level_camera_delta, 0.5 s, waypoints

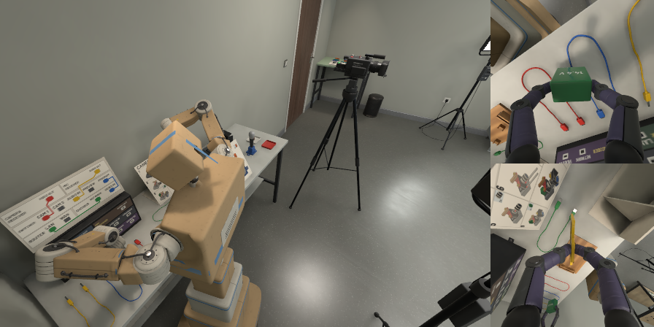R -408 907 1066, 0 100 0, 100 0 -3, 0, tips 0 -7 145, 0 7 146. L -535 1082 519, 0 100 0, -87 0 -50, 51, tips 0 33 145, 0 -35 146. Base. Camera 2033, 0 63 78, 100 0 0

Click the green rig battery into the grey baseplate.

R502500501500500500500t500530479i500457465 L501499501500500500485t500464486i500550476 B478447512
